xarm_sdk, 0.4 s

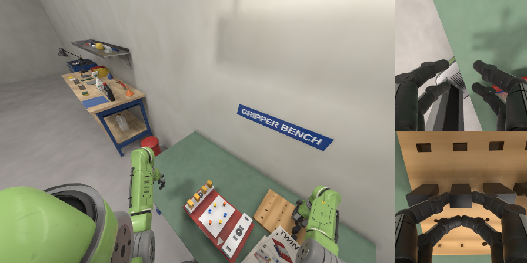R 534 -408 73, 0 0 -100, -90 43 0, 23, tips 18 -20 145, 18 19 146, -18 5 141, -18 -5 141. L 376 367 209, 0 0 -100, 71 -71 0, 33, tips 18 24 147, 18 -25 147, -18 -25 147, -18 25 146. Base. Camera 114 28 904, 72 25 -64, 33 -94 0
right.set_servo_cartesian([533.6, -408.3, 73.4, 179.9, 0.2, -115.5])
right.set_gripper_position(155)
right.move_thumb(18.4, -19.6, 145.5)
right.move_index(18.4, 19.5, 145.8)
right.move_middle(-18.4, 4.7, 140.5)
right.move_ring(-18.4, -5.1, 140.5)
left.set_servo_cartesian([376.5, 366.9, 208.8, 179.9, 0.1, 45.1])
left.set_gripper_position(222)
left.move_thumb(18.3, 24.0, 146.9)
left.move_index(18.4, -24.8, 146.5)
left.move_middle(-18.4, -24.6, 146.7)
left.move_ring(-18.4, 24.6, 146.4)
base.move(0.0, 0.0, 0.0)

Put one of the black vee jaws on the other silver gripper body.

right.set_servo_cartesian([533.6, -408.1, 89.6, 180.0, 0.2, -115.5])
right.set_gripper_position(57)
right.move_thumb(18.4, 10.7, 129.8)
right.move_index(18.4, -22.5, 120.9)
right.move_middle(-18.4, -19.9, 124.1)
right.move_ring(-18.4, 19.0, 124.5)
left.set_servo_cartesian([376.5, 366.7, 208.9, 179.9, 0.2, 45.1])
left.set_gripper_position(217)
left.move_thumb(18.3, 24.7, 146.5)
left.move_index(18.4, -24.6, 146.6)
left.move_middle(-18.4, -23.8, 146.9)
left.move_ring(-18.4, 24.7, 146.4)
base.move(-0.1, 0.0, 0.0)
